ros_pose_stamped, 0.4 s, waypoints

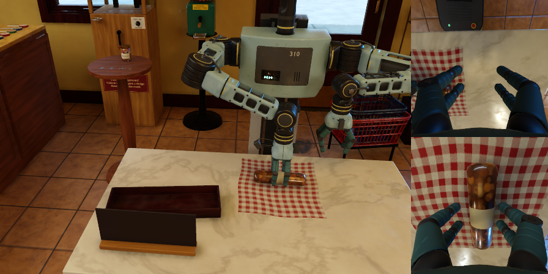R 413 6 884, 0 0 -100, -100 -1 0, 64, tips 19 -40 131, 19 40 131, -19 40 131, -19 -40 131. L 313 184 949, 0 0 -100, -1 100 0, 57, tips 19 37 131, 19 -37 131, -19 -37 131, -19 37 131. Base. Camera 1441 -95 1606, -86 -12 -50, -14 99 0
right_pose: {position: {x: 0.4134, y: 0.0056, z: 0.8843}, orientation: {x: -0.709, y: 0.705, z: 0.000, w: 0.002}}
right_gripper: {position: 0.0636}
right_thumb: {thumb_x: 0.0186, thumb_y: -0.0401, thumb_z: 0.1311}
right_index: {index_x: 0.0186, index_y: 0.0397, index_z: 0.1311}
right_middle: {middle_x: -0.0186, middle_y: 0.0396, middle_z: 0.1310}
right_ring: {ring_x: -0.0186, ring_y: -0.0396, ring_z: 0.1310}
left_pose: {position: {x: 0.3130, y: 0.1844, z: 0.9487}, orientation: {x: -0.006, y: 1.000, z: 0.000, w: 0.000}}
left_gripper: {position: 0.0574}
left_thumb: {thumb_x: 0.0186, thumb_y: 0.0367, thumb_z: 0.1309}
left_index: {index_x: 0.0186, index_y: -0.0368, index_z: 0.1310}
left_middle: {middle_x: -0.0186, middle_y: -0.0368, middle_z: 0.1310}
left_ring: {ring_x: -0.0186, ring_y: 0.0370, ring_z: 0.1311}
base: {forward: 0.0000, left: 0.0000, turn_left: 0.000}

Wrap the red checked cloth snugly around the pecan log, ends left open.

right_pose: {position: {x: 0.3823, y: -0.0202, z: 0.9336}, orientation: {x: -0.833, y: 0.554, z: 0.000, w: 0.002}}
right_gripper: {position: 0.0632}
right_thumb: {thumb_x: 0.0189, thumb_y: -0.0406, thumb_z: 0.1310}
right_index: {index_x: 0.0186, index_y: 0.0392, index_z: 0.1311}
right_middle: {middle_x: -0.0186, middle_y: 0.0391, middle_z: 0.1310}
right_ring: {ring_x: -0.0186, ring_y: -0.0397, ring_z: 0.1310}
left_pose: {position: {x: 0.3038, y: 0.1578, z: 0.9317}, orientation: {x: -0.006, y: 1.000, z: 0.000, w: 0.000}}
left_gripper: {position: 0.0578}
left_thumb: {thumb_x: 0.0186, thumb_y: 0.0370, thumb_z: 0.1309}
left_index: {index_x: 0.0186, index_y: -0.0374, index_z: 0.1311}
left_middle: {middle_x: -0.0186, middle_y: -0.0374, middle_z: 0.1311}
left_ring: {ring_x: -0.0186, ring_y: 0.0373, ring_z: 0.1311}
base: {forward: -0.0001, left: -0.0003, turn_left: 0.000}
